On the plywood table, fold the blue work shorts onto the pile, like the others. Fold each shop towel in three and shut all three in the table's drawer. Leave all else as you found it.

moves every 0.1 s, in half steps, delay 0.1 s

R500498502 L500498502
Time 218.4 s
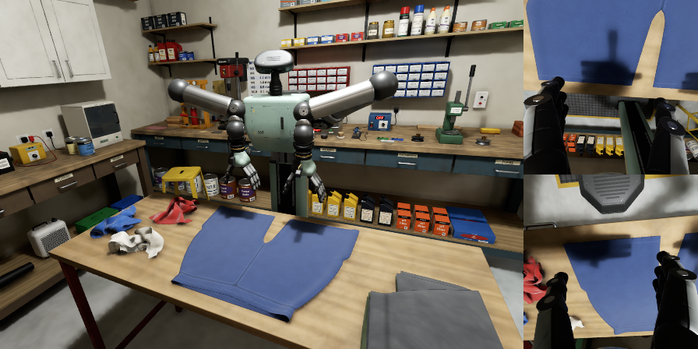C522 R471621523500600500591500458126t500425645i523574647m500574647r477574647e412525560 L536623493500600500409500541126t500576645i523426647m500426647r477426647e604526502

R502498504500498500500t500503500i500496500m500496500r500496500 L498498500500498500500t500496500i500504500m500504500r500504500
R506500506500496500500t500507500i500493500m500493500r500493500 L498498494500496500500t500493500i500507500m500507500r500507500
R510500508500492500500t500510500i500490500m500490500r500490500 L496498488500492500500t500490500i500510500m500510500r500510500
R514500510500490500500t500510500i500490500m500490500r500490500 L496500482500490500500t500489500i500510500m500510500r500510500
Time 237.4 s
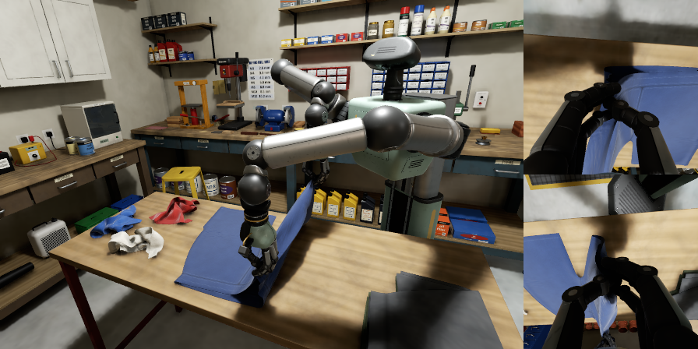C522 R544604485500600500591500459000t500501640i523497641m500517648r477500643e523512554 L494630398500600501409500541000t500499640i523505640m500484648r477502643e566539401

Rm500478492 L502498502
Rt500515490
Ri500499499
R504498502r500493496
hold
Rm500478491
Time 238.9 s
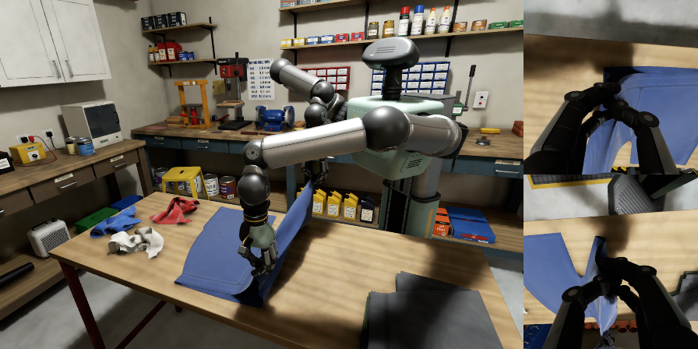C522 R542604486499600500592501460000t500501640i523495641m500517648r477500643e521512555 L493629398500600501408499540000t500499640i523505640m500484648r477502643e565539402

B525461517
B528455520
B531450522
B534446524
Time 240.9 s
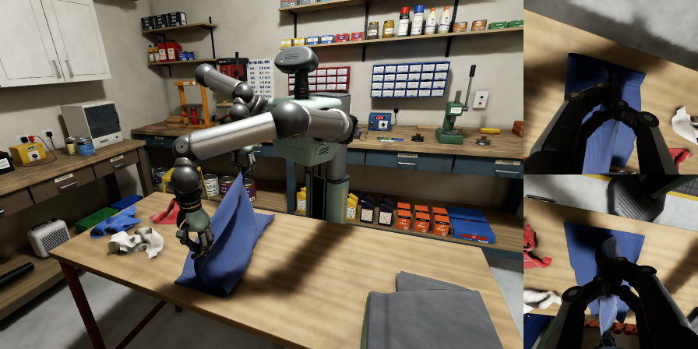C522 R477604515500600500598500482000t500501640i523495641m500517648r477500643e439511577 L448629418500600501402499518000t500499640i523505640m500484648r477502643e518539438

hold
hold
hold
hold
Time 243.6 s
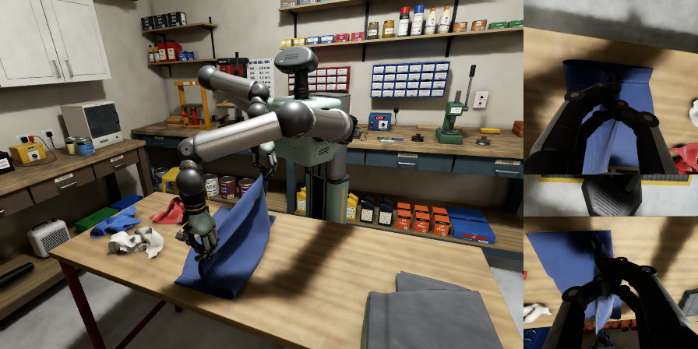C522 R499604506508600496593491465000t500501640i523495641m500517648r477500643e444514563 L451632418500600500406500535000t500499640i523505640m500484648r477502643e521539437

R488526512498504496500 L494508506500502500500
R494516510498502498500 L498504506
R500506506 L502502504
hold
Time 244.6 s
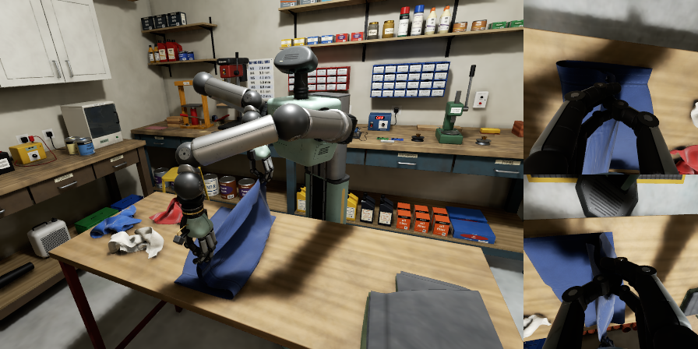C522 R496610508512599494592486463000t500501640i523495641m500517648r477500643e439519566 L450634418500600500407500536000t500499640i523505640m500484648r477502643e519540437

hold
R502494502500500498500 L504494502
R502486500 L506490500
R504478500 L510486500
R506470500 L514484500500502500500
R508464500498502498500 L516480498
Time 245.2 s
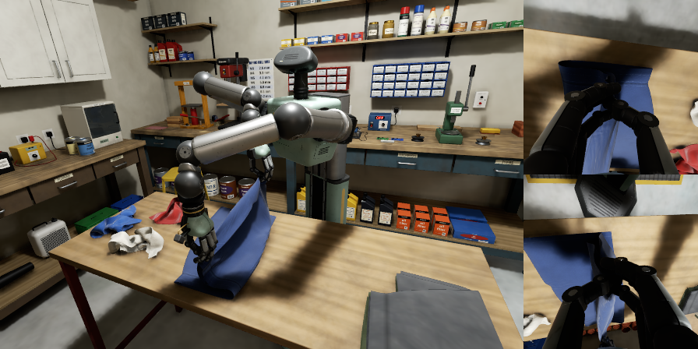C522 R496608508513599494592486463000t500501640i523495641m500517648r477500643e439519567 L451633418500600500407500536000t500499640i523505640m500484648r477502643e520539437

R508460500 L518478496
R506458498 L518478498498500500500
R506458498500500498500 L518478498
R508458498 L518478496
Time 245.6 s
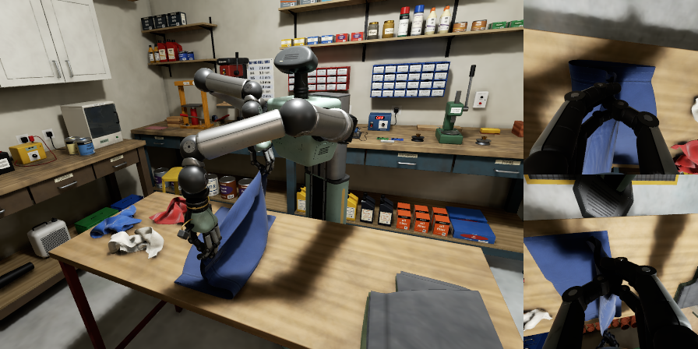C522 R498600507514599493591484462000t500501640i523495641m500517648r477500643e440515569 L454629417500600500407500537000t500499640i523505640m500484648r477502643e524537435

R508460498 L518478496
R506464498498500498500 L516480498
R506468500 L514482498
R504474502 L510486500
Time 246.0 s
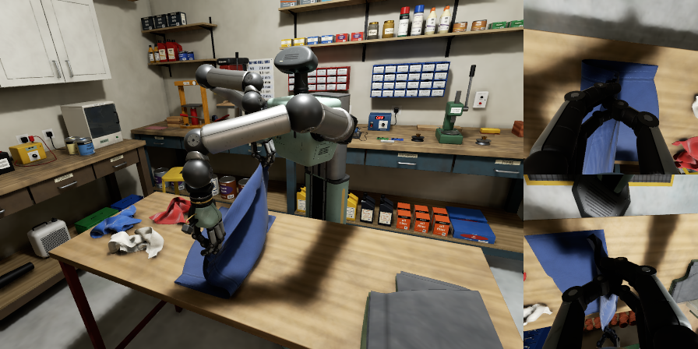C522 R499592506516599493591483462000t500501640i523495641m500517648r477500644e442512570 L458625416500600500407500537000t500499640i523505640m500484648r477502643e527534434

R504482502e508488504 L506490502
R502490502 L504494502
hold
hold
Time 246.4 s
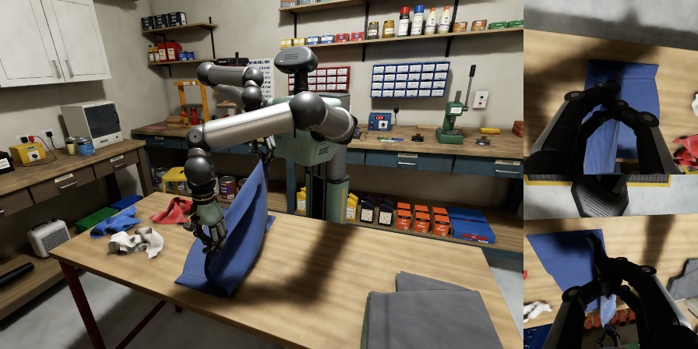C522 R500588505516598493591482462000t500501640i523495641m500517648r477500644e443510571 L459623415500600500407500537000t500499640i523505640m500484648r477502643e529533433

hold
hold
hold
hold
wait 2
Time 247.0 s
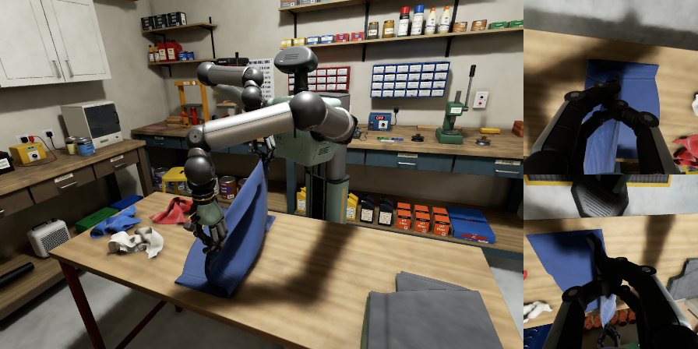C522 R500588505516598493591482462000t500501640i523495641m500517648r477500644e443510571 L459623415500600500407500537000t500499640i523505640m500484648r477502643e529533433

hold
R506498502 L504496500
R514498498 L508496498
R524496494502500502500 L514496496500502502500
R532496489502502504500 L520494494
R542496485502502504500 L526494492500502500500
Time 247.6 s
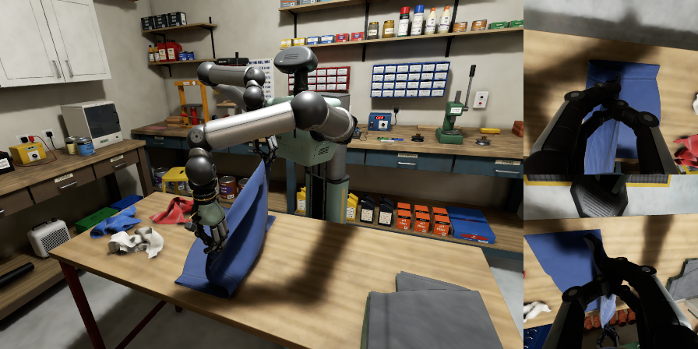C522 R502588504516599493591483462000t500501640i523495641m500517648r477500644e445509569 L460623415500600500407500537000t500499640i523505640m500484648r477502643e531533432

R546496483502502504500 L528494490500502500500
R546496483500502504500 L526494490500504500500
R546496483500502504500 L524492490
R540498485502502504500 L522492492498502500500
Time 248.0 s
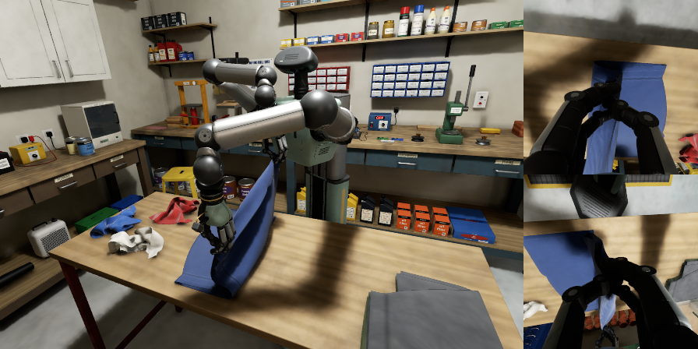C522 R511587500513599495591486460000t500501640i523495641m500517648r477500644e452507560 L466622412500600500408499539000t500499640i523505640m500484648r477502643e536532430

R534498489502502504500 L520494494498502500500
R524496494500502504500 L514496496500502500500
R514498498500500504500 L508498500500502500500
R500500504500500500500 L498500504
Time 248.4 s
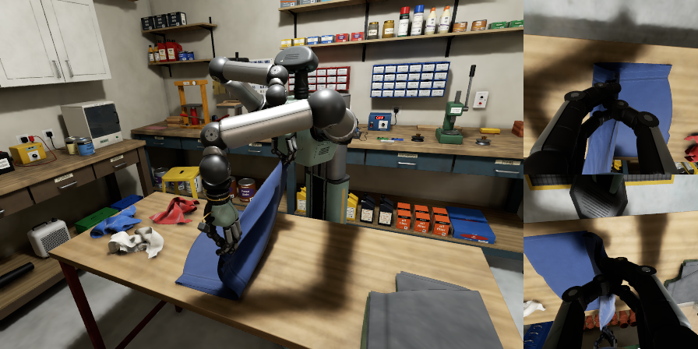C522 R518587497509599496591490459000t500501640i523495641m500517648r477500644e460506554 L470621410499600500409499541000t500499640i523505640m500484648r477502643e540531429

R486504512498500496500 L488504506
R472510518496500494500e460512525 L480508512
R464514523496500494500e454516531 L474510516
R460516525496500494500e453520533 L470512516
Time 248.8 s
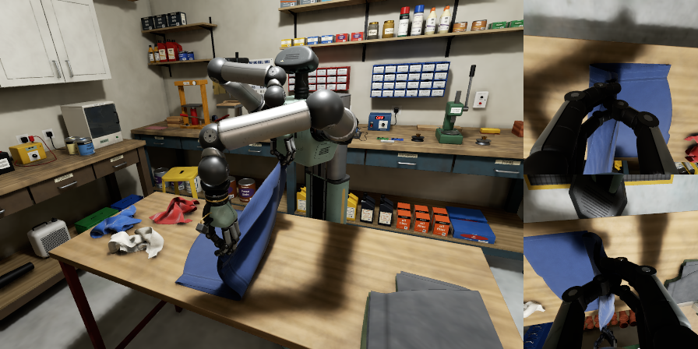C522 R516589498511599495591488459000t500501640i523495641m500517648r477500644e456507556 L468622411500600500409500541000t500499640i523505640m500484648r477502643e538532429

R460516527498500494500e453522535 L470512516
R462514523498500494500e459520533 L472512516
R466514521498500496500e464518531 L474512514
R466512521498502498500 L474512512
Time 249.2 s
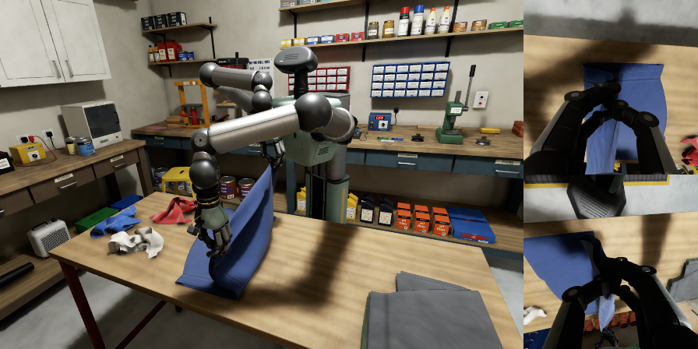C522 R507593502516598493590483460000t500501640i523495641m500517648r477500644e446511563 L462625414500600500409500541000t500499640i523505640m500484648r477502643e531534431

R468510521498500498500 L476512514
R466510519498500498500 L476512514500500500500
R466510519500500498500 L476512514
R466510519500500498500 L478512514
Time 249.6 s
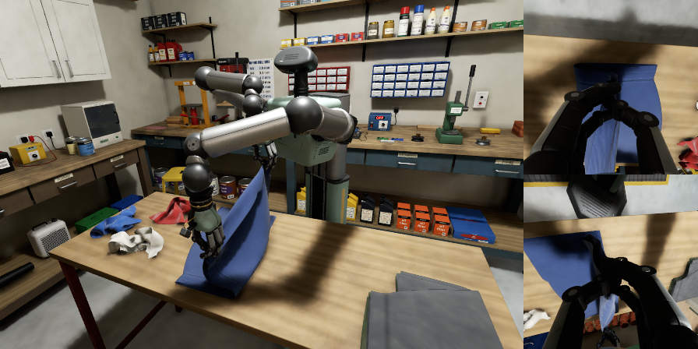C522 R500595506518598492589480460000t500501640i523495641m500517648r477500644e440514570 L456628416500600500409500541000t500499640i523505640m500484648r477502643e526536434

R468512519498500498500 L478510512
R470514518498500498500 L482508512
R468514519498500496500 L484508510
R468514517 L484508510
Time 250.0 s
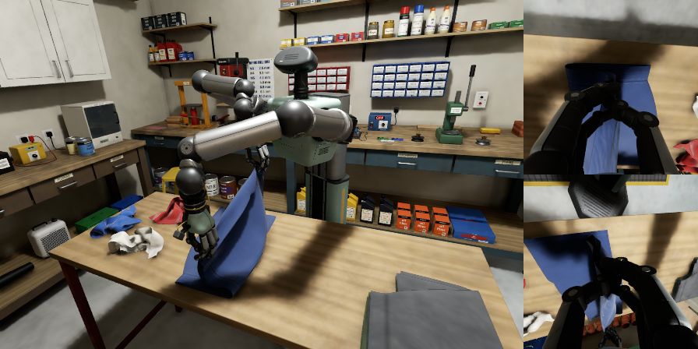C522 R492598509520598491589478460000t500501640i523495641m500517648r477500644e435518576 L451631418500600500409500541000t500499640i523505640m500484648r477502643e521538437

R468514517498502496500 L484508508
R472512514 L488508508
R476510512498500498500 L492506508
R482508510e492506518 L494504506
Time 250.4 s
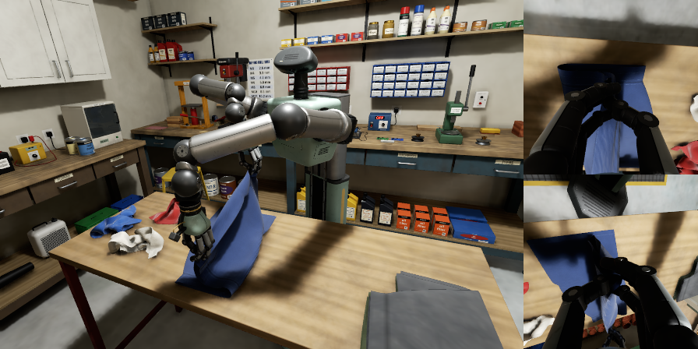C522 R485602512523597490588475460000t500501640i523495641m500517648r477500644e430522583 L447633419500600500409500541000t500499640i523505640m500484648r477502643e517540439

R490506508e494502514 L496502504
R496500504500500500500e498500506
hold
hold
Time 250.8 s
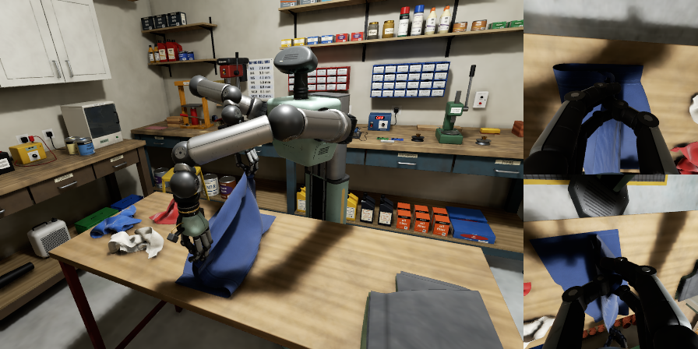C522 R482603513524597490588474460000t500501640i523495641m500517648r477500644e429523586 L446634420500600500409500541000t500499640i523505640m500484648r477502642e516541439

hold
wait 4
R500500502
R496500504 L500500502
R492502508498500498500
